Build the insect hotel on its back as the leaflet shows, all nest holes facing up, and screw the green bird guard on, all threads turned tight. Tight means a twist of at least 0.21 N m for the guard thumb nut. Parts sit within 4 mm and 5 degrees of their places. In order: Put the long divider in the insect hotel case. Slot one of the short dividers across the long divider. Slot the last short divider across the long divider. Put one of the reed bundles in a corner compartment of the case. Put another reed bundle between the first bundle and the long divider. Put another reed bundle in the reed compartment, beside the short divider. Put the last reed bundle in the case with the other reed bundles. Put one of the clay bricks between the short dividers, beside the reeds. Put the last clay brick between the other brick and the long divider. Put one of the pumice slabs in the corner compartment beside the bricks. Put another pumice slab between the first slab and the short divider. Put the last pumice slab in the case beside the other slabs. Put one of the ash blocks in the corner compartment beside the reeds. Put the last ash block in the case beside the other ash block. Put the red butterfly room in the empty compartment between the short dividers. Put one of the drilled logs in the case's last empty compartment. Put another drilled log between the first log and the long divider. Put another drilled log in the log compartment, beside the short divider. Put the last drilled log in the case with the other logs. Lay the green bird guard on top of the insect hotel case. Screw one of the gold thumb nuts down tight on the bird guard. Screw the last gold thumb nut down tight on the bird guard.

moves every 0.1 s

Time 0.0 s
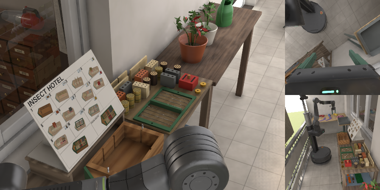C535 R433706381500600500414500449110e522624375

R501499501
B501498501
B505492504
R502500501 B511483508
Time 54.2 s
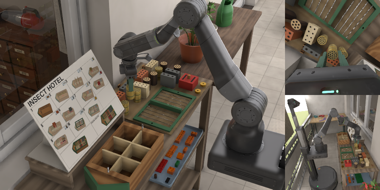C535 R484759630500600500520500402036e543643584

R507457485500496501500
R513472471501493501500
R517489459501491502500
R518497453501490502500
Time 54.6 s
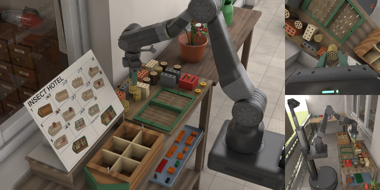C535 R489744618497600501530502405036e555634574

R518499452501489502500
R514500451502489502500
R509499450502489502500
R502499450501488502500
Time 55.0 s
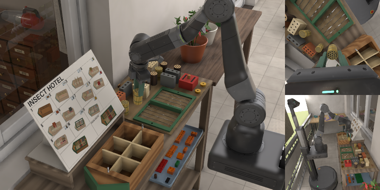C535 R494744599495600504543506410036e564629564

R495500450501488503500
R488500451502489503500
R483499453502489502500
R479499454502489502500
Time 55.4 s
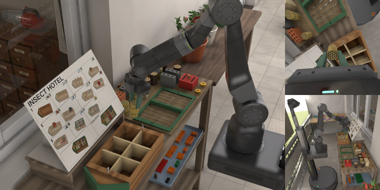C535 R489744575490599506560511421036e566628556

R478500455502489502500
R477500455502489502500
R477499455502490502500
R477499456502490502500
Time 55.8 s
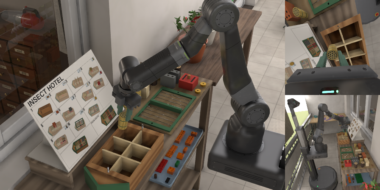C535 R480744558487599508570515431036e561630548

R477499456502489502500
R477499455502489502500
R478499455503490502500
R478499456503490502500
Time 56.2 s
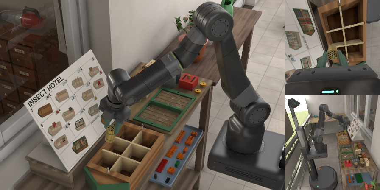C535 R468744535482598510581520445036e554635539

R479501459502490502500
R484507469502492502500
R490514481501495501500
R496518491500498501500
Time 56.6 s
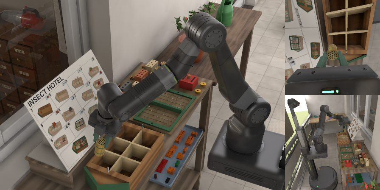C535 R460747521480597511587523456036e548640531

R500517498
R502510501
hold
hold
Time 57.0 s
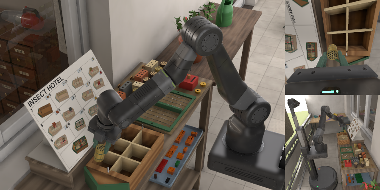C535 R460752520479597511587524456036e546641530

R501499500
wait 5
R501499501
R501499502
hold
